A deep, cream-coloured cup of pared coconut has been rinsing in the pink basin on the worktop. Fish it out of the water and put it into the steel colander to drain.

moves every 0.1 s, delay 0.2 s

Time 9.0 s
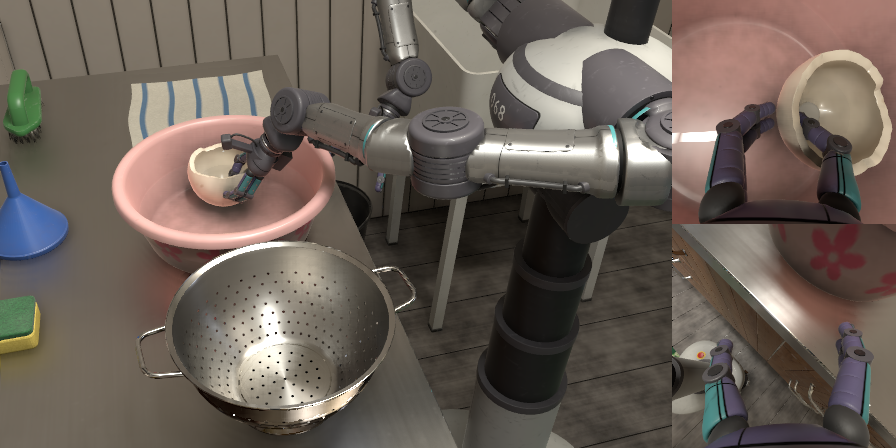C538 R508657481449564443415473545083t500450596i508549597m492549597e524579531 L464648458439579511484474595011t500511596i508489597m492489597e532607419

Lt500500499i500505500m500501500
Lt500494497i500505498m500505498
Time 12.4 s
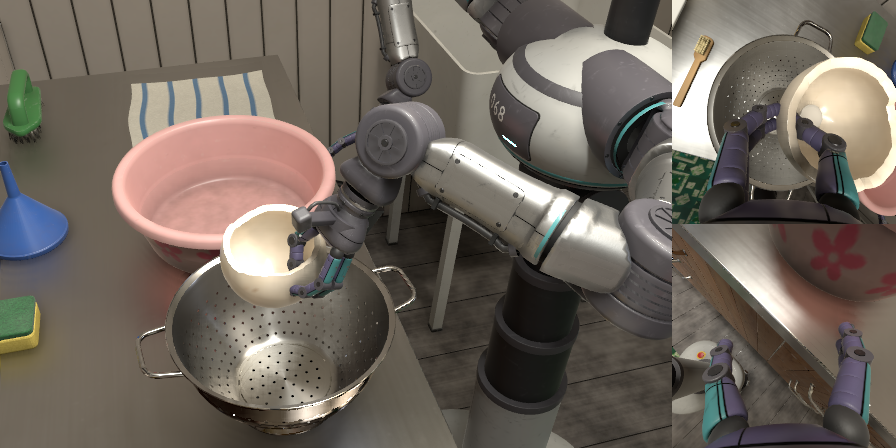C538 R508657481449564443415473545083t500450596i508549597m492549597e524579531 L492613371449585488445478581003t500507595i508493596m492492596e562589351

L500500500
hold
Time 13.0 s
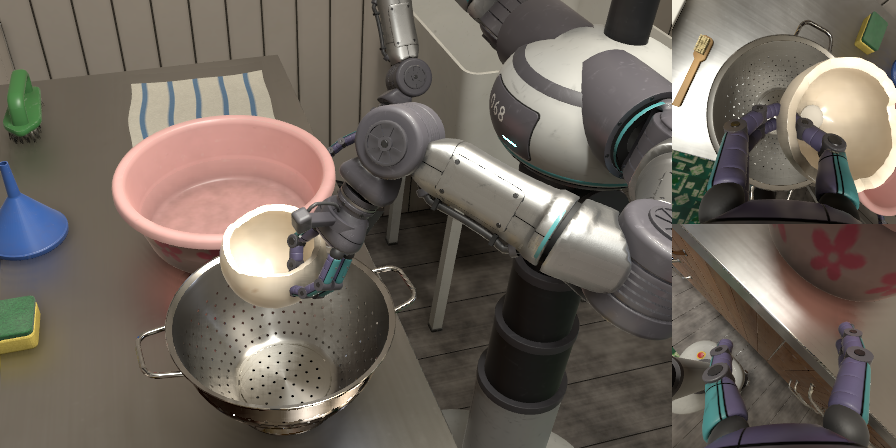C538 R508657481449564443415473545083t500450596i508549597m492549597e524579531 L492613371449585488445478581003t500507595i508493596m492492596e562589351

hold
hold
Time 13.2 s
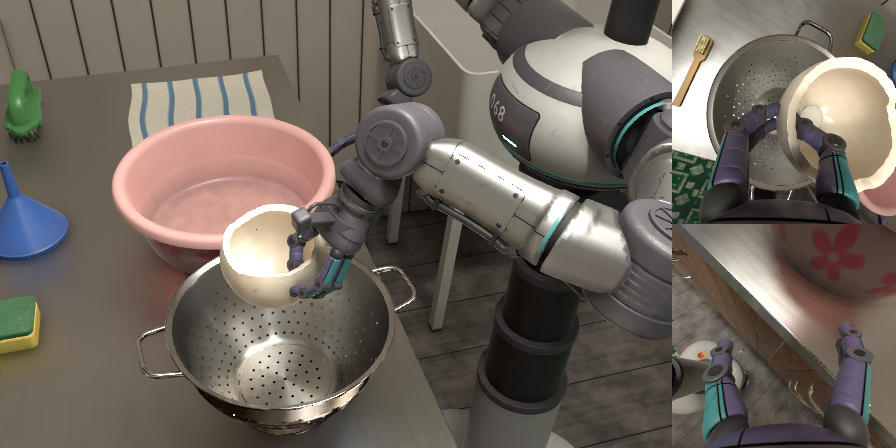C538 R508657481449564443415473545083t500450596i508549597m492549597e524579531 L492613371449585488445478581003t500507595i508493596m492492596e562589351

hold
hold
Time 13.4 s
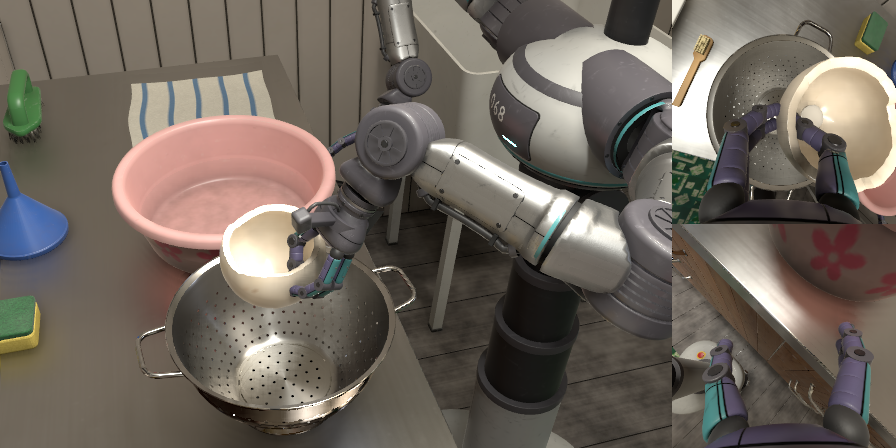C538 R508657481449564443415473545083t500450596i508549597m492549597e524579531 L492613372449585488445478581003t500507595i508493596m492492596e562589351

hold
hold
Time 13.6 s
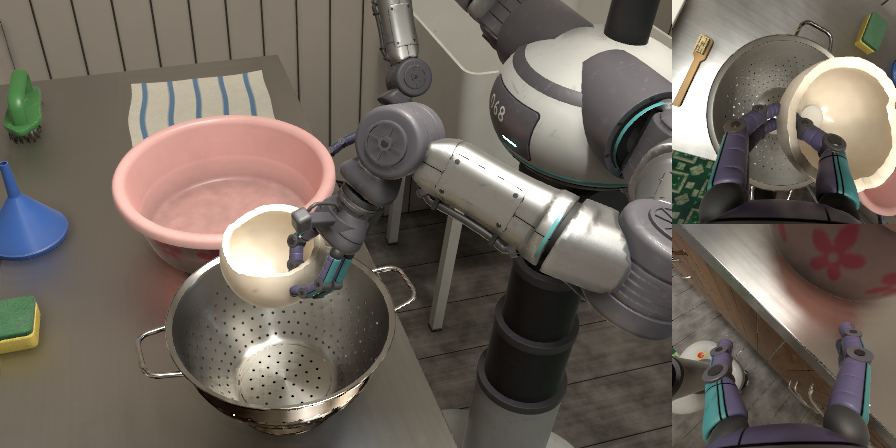C538 R508657481449564443415473545083t500450596i508549597m492549597e524579531 L492613372449585488445478581003t500507595i508493596m492492596e562589351

hold
L499506500
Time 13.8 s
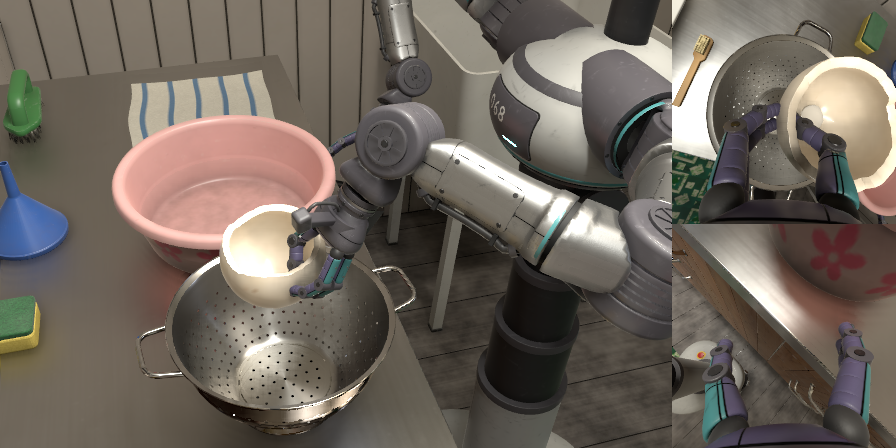C538 R508657481449564443415473545083t500450596i508549597m492549597e524579531 L492613372449585488445478581003t500507595i508493596m492492596e562589351

L498514499
L498524498e500513498
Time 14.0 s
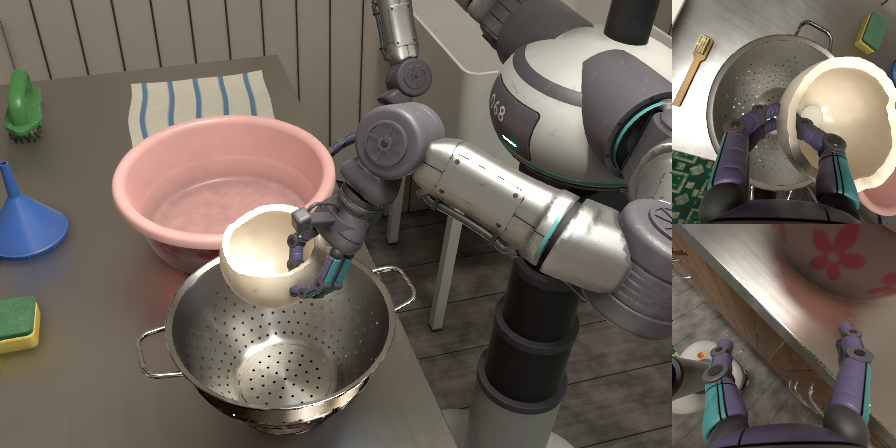C538 R508656481449564443415473545083t500450596i508549597m492549597e524579531 L492614372449585488445478581003t500507595i508493596m492492596e562589351

L497531498500500501500e500516498
L497538498e500518498
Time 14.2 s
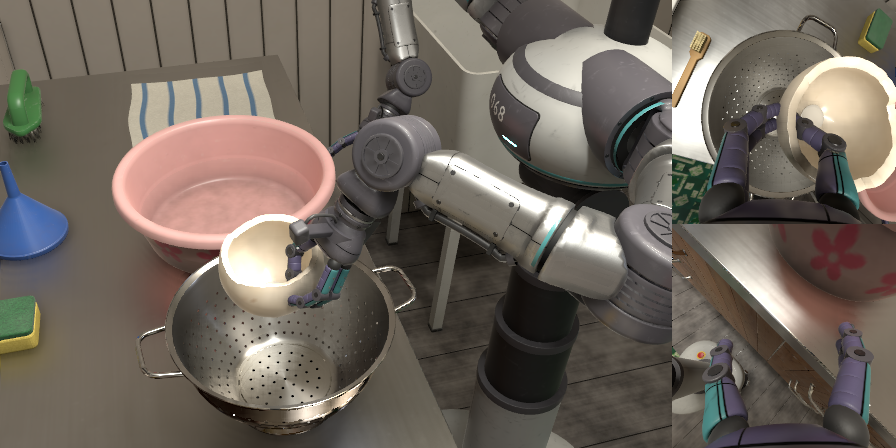C538 R508657481449564443415473545083t500450596i508549597m492549597e524579531 L491619371449585489445478581003t500507595i508493596m492492596e562592350

L497541498
L498538499
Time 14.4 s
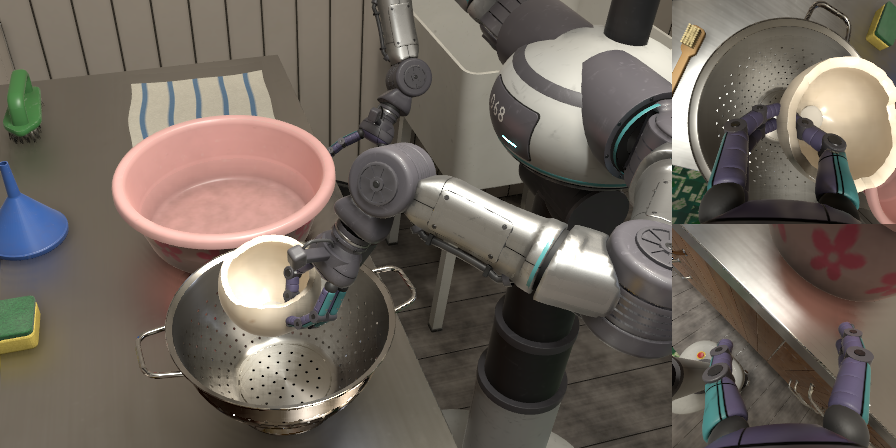C538 R508656481449564443415473545083t500450596i508549597m492549597e524579531 L491627371448585488446478581003t500507595i508493596m492492596e562596350

L499532500
L500523500
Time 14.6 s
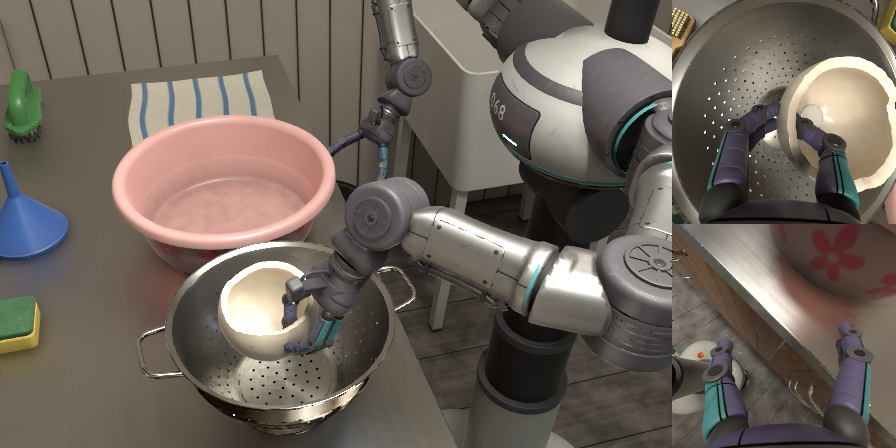C538 R508656481449564443415472545083t500450596i508549597m492549597e524579531 L490636370448585488446478581003t500507595i508493596m492492596e562599350

L501516500
L501511500
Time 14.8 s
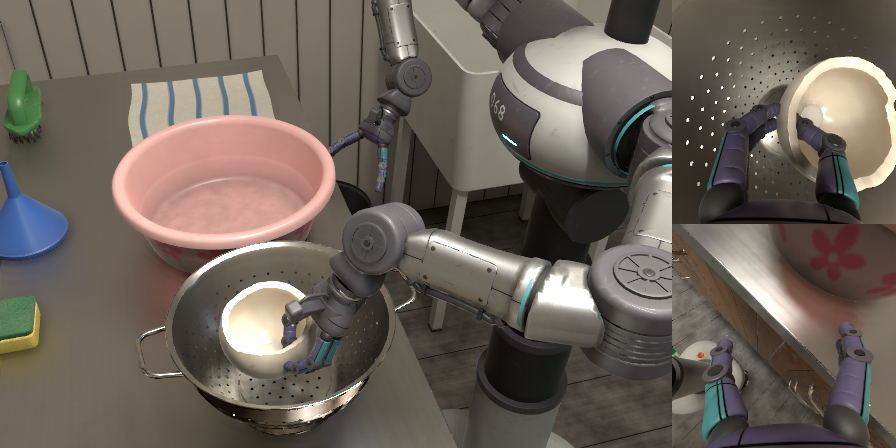C538 R508657481449564443415473545083t500450596i508549597m492549597e524579531 L490641370448585488446478581003t500507595i508493596m492492596e562601350

L500509500
L500505500
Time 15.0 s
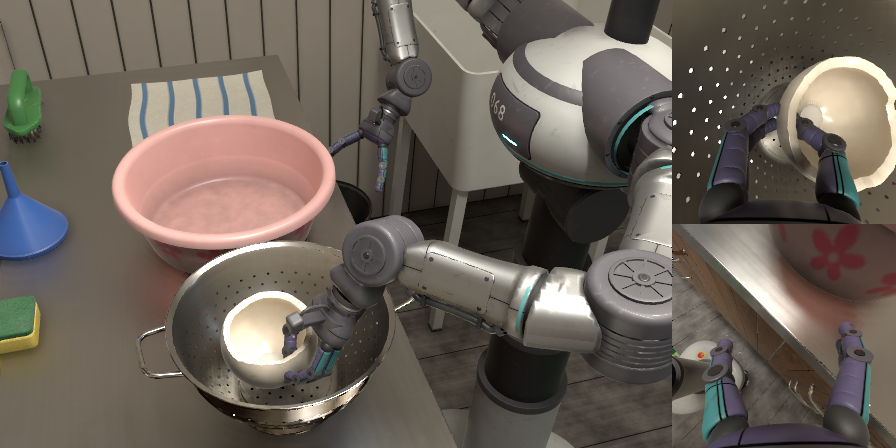C538 R508657481449564443415473545083t500450596i508549597m492549597e524579531 L490644370448585488446478581003t500507595i508493596m492492596e562602350

hold
hold
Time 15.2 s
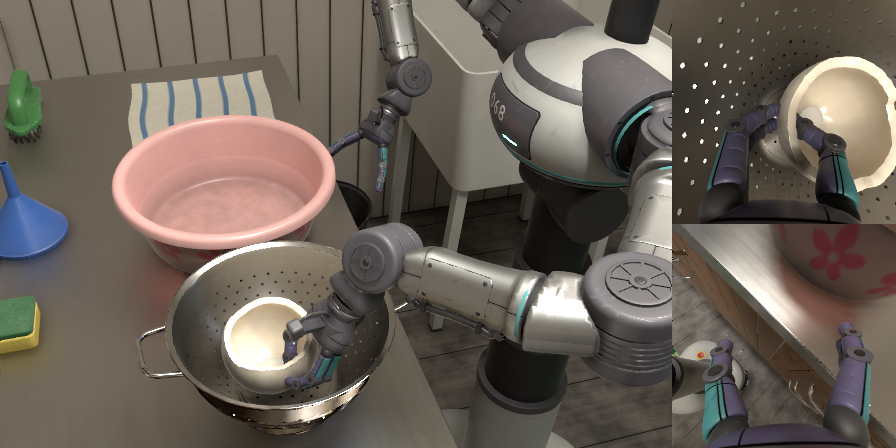C538 R508656481449564443415473545083t500450596i508549597m492549597e524579531 L490645370448585488446478581003t500507595i508493596m492492596e561602350

hold
L500500500t500486493i500511495m500513494
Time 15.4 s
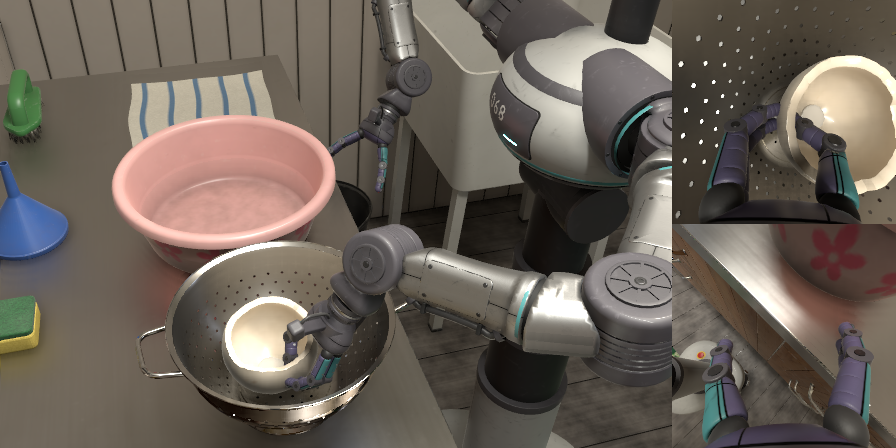C538 R508656481449564443415472545083t500450596i508549597m492549597e524579531 L490645370448585488446478581003t500507595i508493596m492492596e561602350

Lt500501500i500501500m500501500
Li500499500m500499500
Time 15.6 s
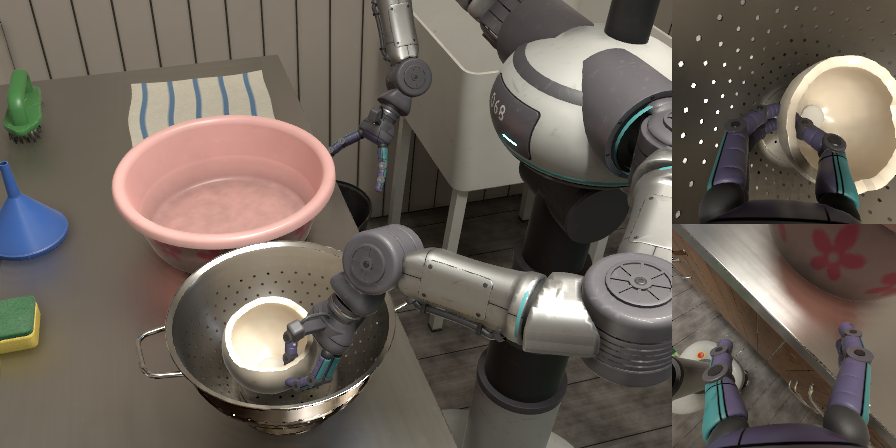C538 R508657481449564443415473545083t500450596i508549597m492549597e524579531 L490645370448585488446478581003t500507595i508493596m492492596e561602350

hold
Lt500500499i500499500m500499500
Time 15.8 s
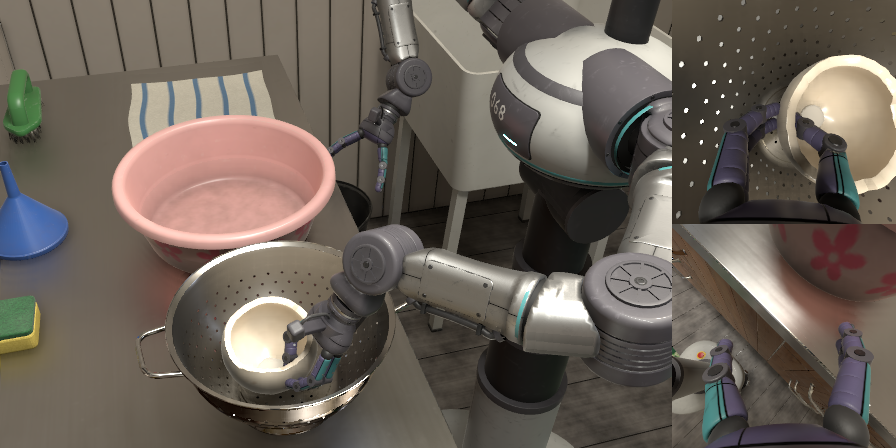C538 R508656481449564443415472545083t500450596i508549597m492549597e524579531 L490645370448585488446478581006t500509596i508492597m492491597e561602350

hold
Lt500505500i500495500m500495500
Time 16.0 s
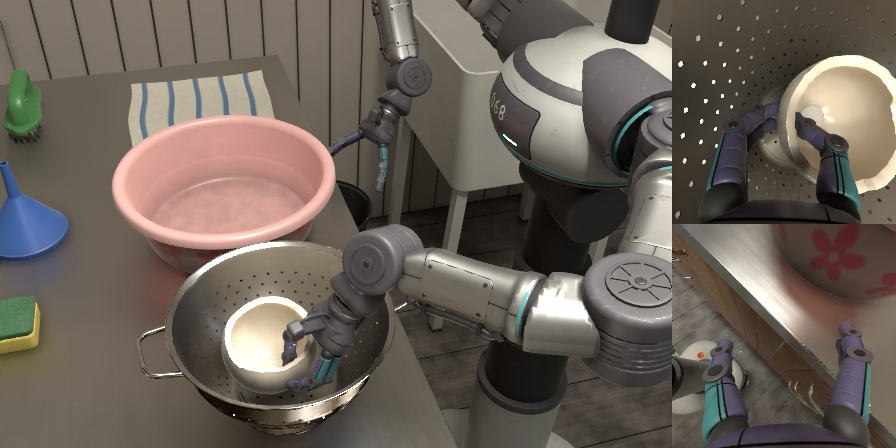C538 R508657481449564443415473545083t500450596i508549597m492549597e524579531 L490645370448585488446478581008t500510595i508491596m492490597e561602350

Lt500510501i500491500m500492500
Lt500510501i500491500m500492500
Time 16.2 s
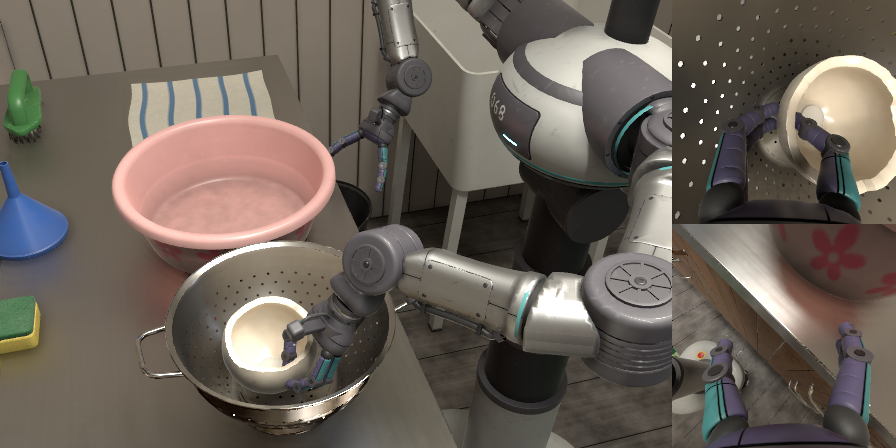C538 R508657481449564443415473545083t500450596i508549597m492549597e524579531 L490645370448585488446478581010t500511595i508490597m492489597e561602350

hold
Lt500503500
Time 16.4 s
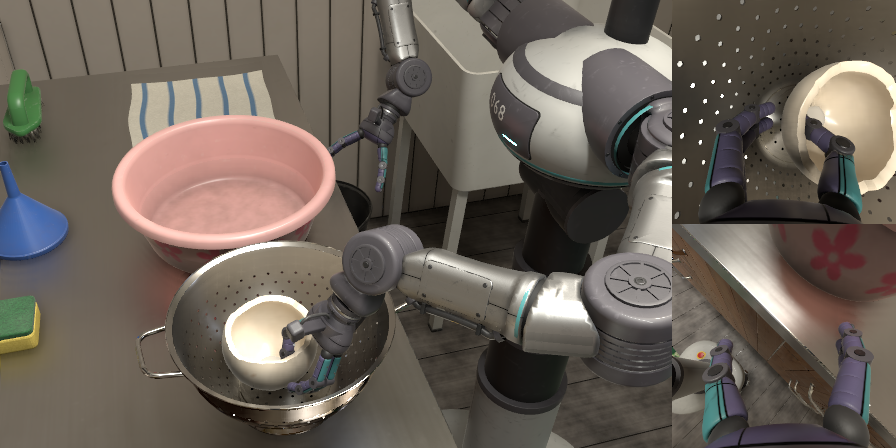C538 R508657481449564443415473545083t500450596i508549597m492549597e524579531 L490645370448585488446478581023t500518596i508484597m492484597e561602350

Li500498500
L500495500t500499500
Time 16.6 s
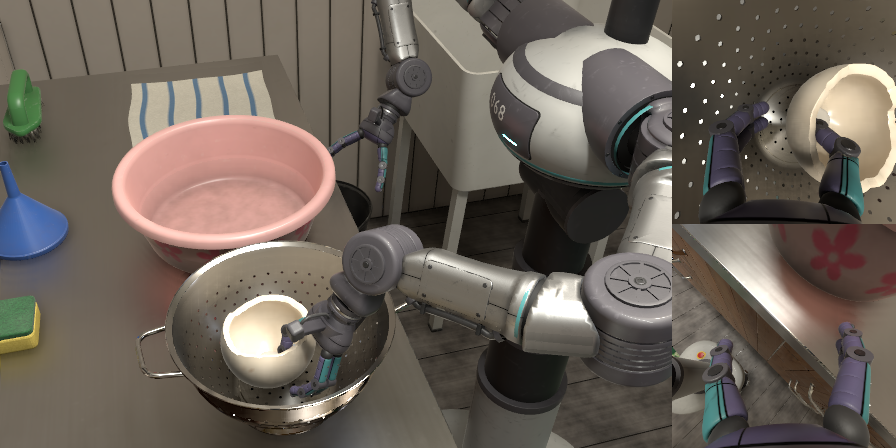C538 R508657481449564443415473545083t500450596i508549597m492549597e524579531 L490645370448585488446478581027t500520596i508482597m492482597e561602350

L500488500t500499500
L502477500t500503500i500496500m500496500
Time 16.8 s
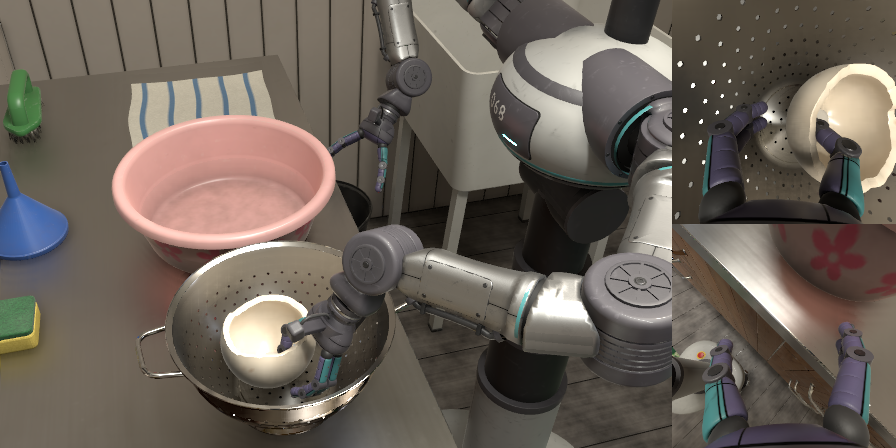C538 R508657481449564443415473545083t500450596i508549597m492549597e524579531 L490645370448585488446478581028t500521596i508481597m492481597e561602350

L505467501t500507500i500493500m500492500
L510460502t500511500i500490500m500490500
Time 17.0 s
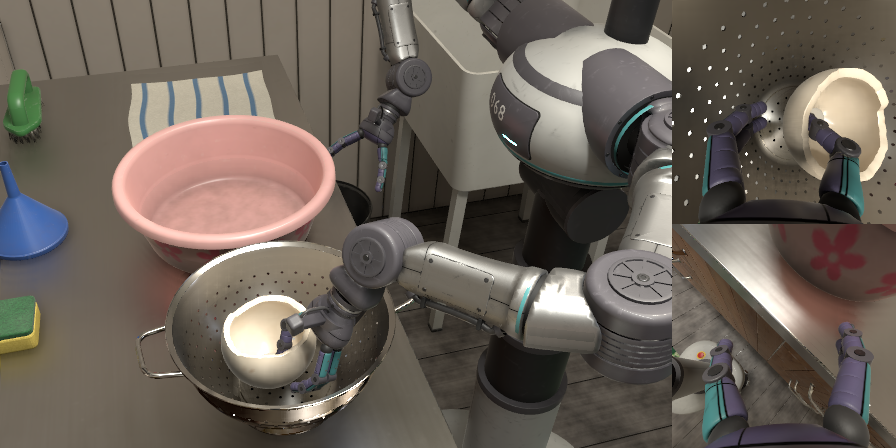C538 R508657481449564443415473545083t500450596i508549597m492549597e524579531 L490640370448585488446478581030t500521596i508480597m492480597e562600350

L516456504t500511500i500489500m500489500
L523457505t500511500i500488500m500488500
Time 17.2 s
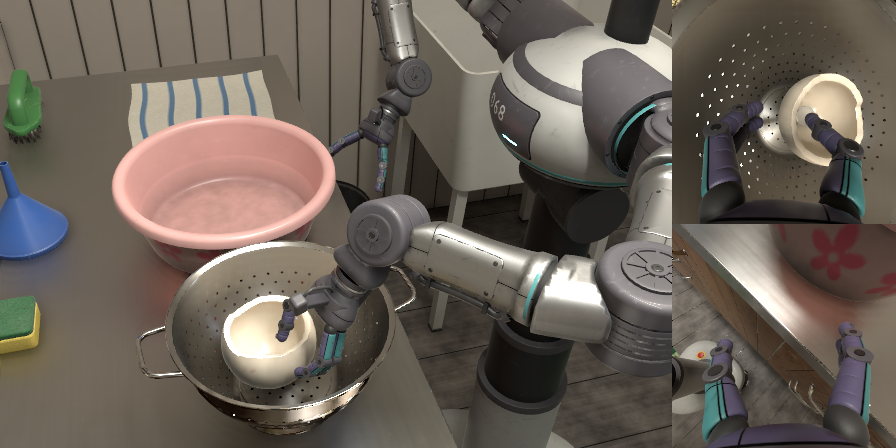C538 R508656481449564443415473545083t500450596i508549597m492549597e524579531 L492632371448585488446478581041t500527596i508475597m492475597e563597349

L530462507t500511500i500488500m500488500e517489494
L535469508t500511500i500488500m500488500e519492494
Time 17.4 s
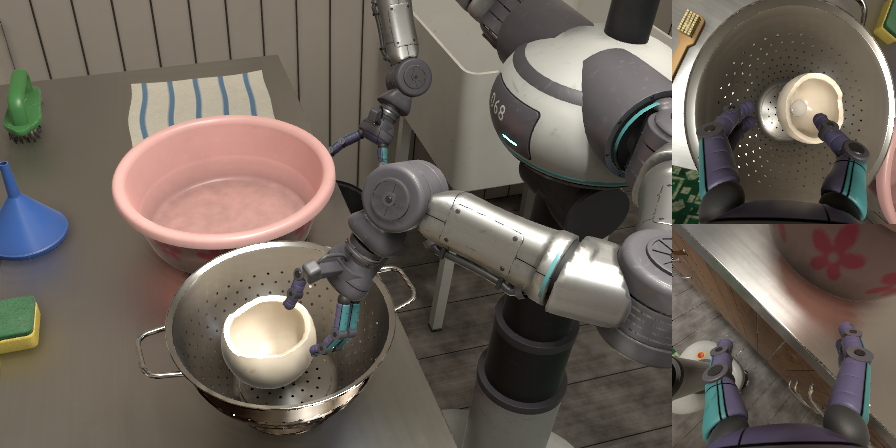C538 R508657481449564443415473545083t500450596i508549597m492549597e524579531 L495625372448585488446478581051t500532596i508470597m492470597e565595349

L535477508t500510500i500488500m500489500e520494494
L530484506t500507500i500490499m500491499e516496496
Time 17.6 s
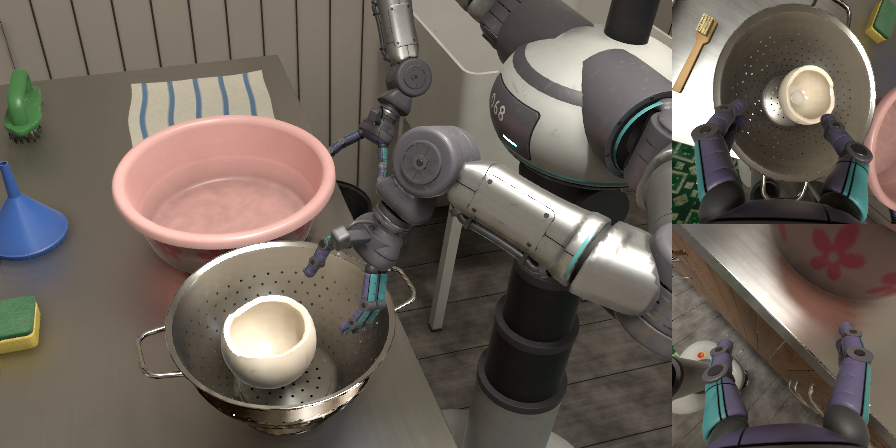C538 R508657481449564443415473545083t500450596i508549597m492549597e524579531 L504616374448585488446478581069t500541596i508460597m492460597e570591347

L523490505t500506500i500494500
L514495503i500498500
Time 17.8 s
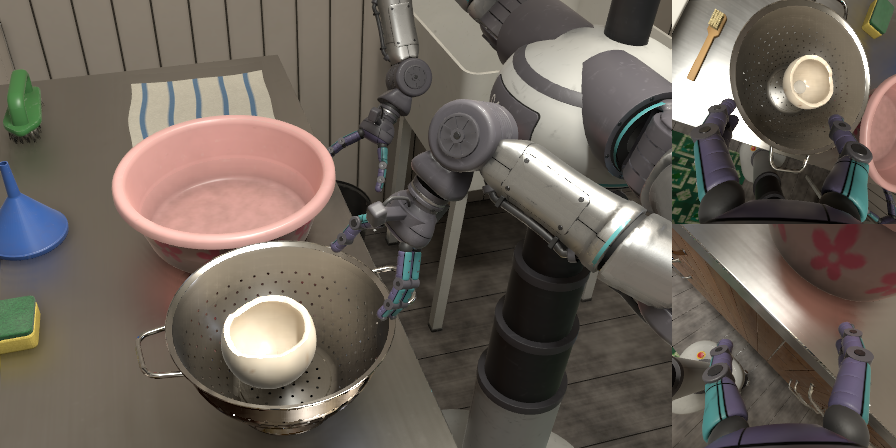C538 R508657481449564443415473545083t500450596i508549597m492549597e524579531 L509613375448584488446477581079t500545596i508454597m492455597e573591346

L506498501
Lm500499500
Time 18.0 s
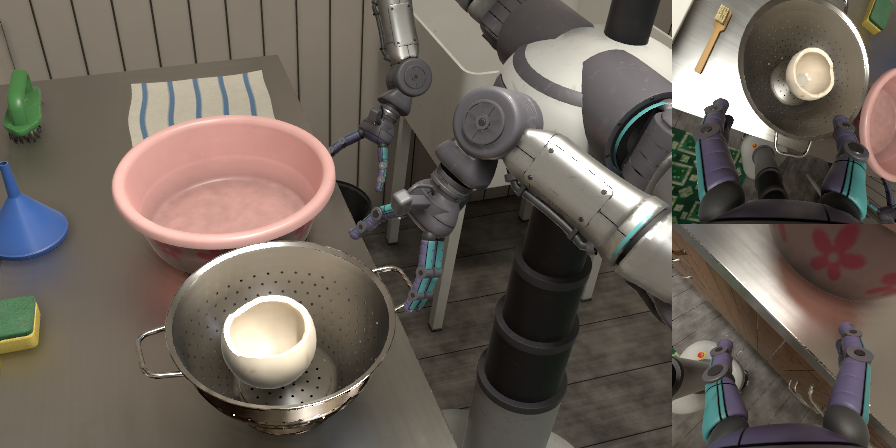C538 R508656481449564443415473545083t500450596i508549597m492549597e524579531 L514611376448584488446478581083t500549596i508450597m492452597e575590345

hold
hold
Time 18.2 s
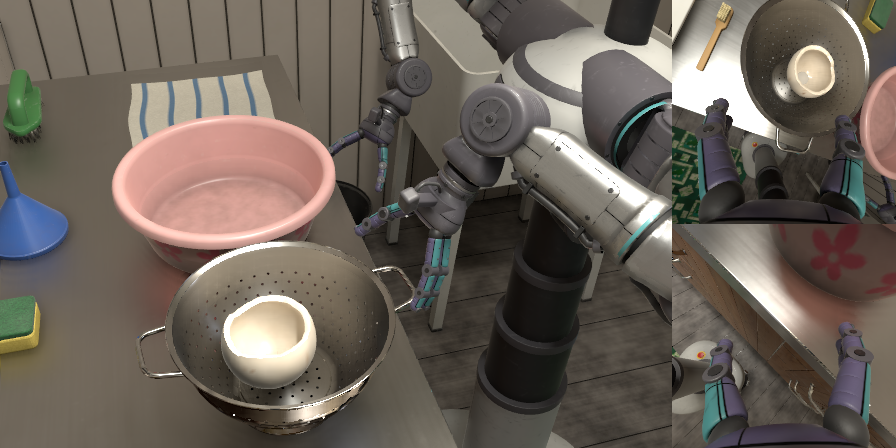C538 R508657481449564443415473545083t500450596i508549597m492549597e524579531 L514611376448585489446478581083t500550596i508451597m492451596e576590345

hold
hold
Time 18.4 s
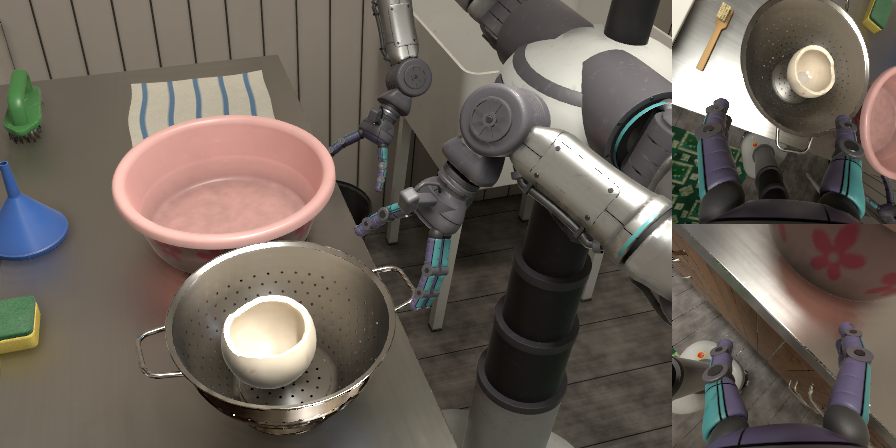C538 R508657481449564443415473545083t500450596i508549597m492549597e524579531 L514611376448585489446478581083t500550596i508451597m492451596e576590345

hold
hold
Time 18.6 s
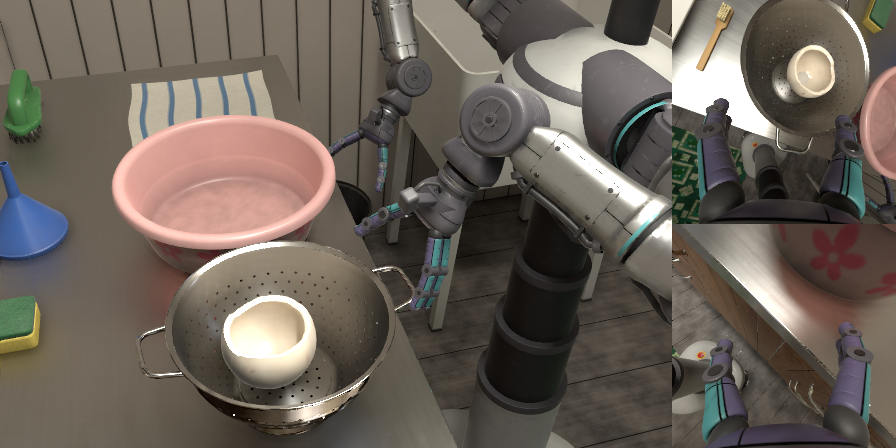C538 R508656481449564443415473545083t500450596i508549597m492549597e524579531 L514611376448585489446478581083t500550596i508451597m492451597e576590345

hold
hold
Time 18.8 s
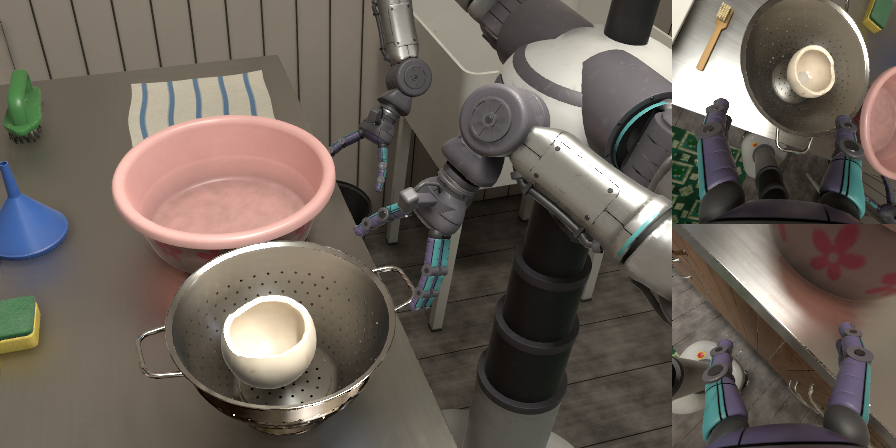C538 R508656481449564443415473545083t500450596i508549597m492549597e524579531 L514611376448585489446478581083t500550596i508451597m492451597e576590345

hold
hold
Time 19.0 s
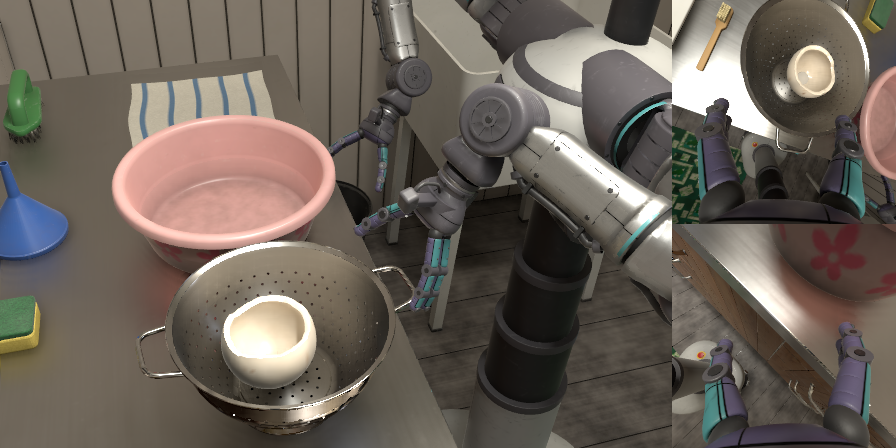C538 R508656481449564443415473545083t500450596i508549597m492549597e524579531 L514611376448585489446478581083t500550596i508451597m492451597e576590345

hold
hold
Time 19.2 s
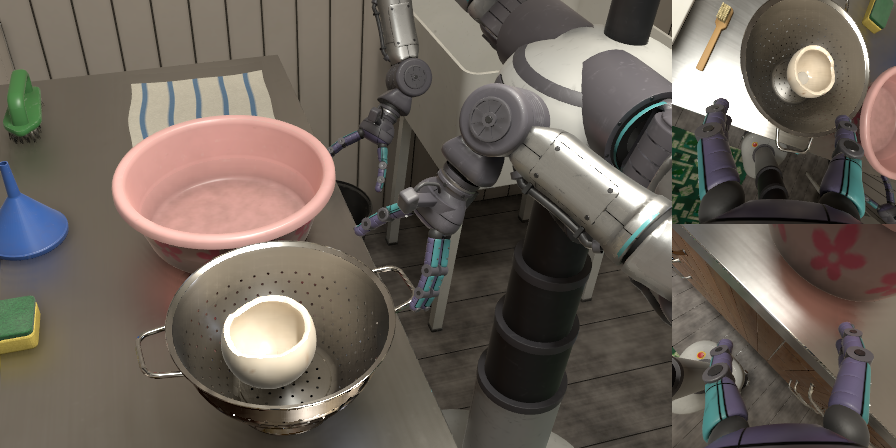C538 R508656481449564443415473545083t500450596i508549597m492549597e524579531 L514611376448585489446478581083t500550596i508451597m492451597e576590345

hold
hold
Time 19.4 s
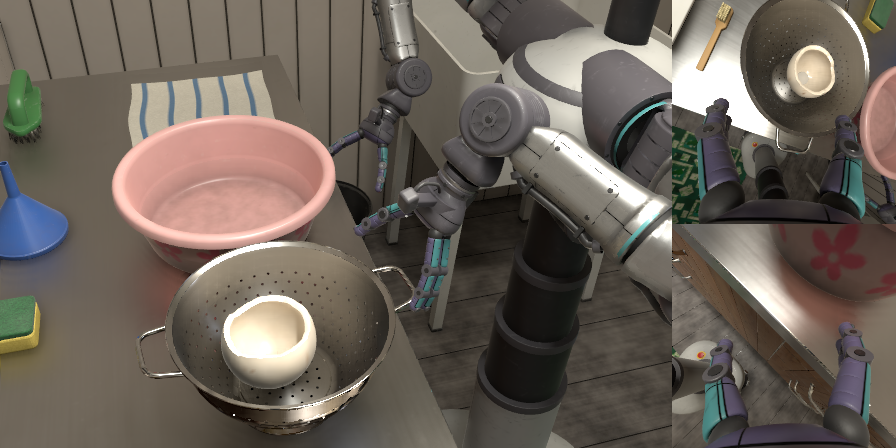C538 R508657481449564443415473545083t500450596i508549597m492549597e524579531 L514611376448585489446478581083t500550596i508451597m492451597e576590345

hold
hold
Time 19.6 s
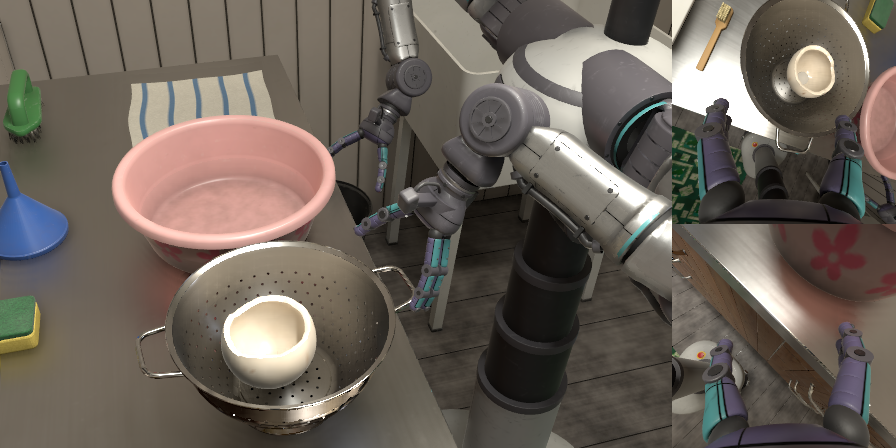C538 R508656481449564443415473545083t500450596i508549597m492549597e524579531 L514611376448585489446478581083t500550596i508451597m492451597e576590345

done
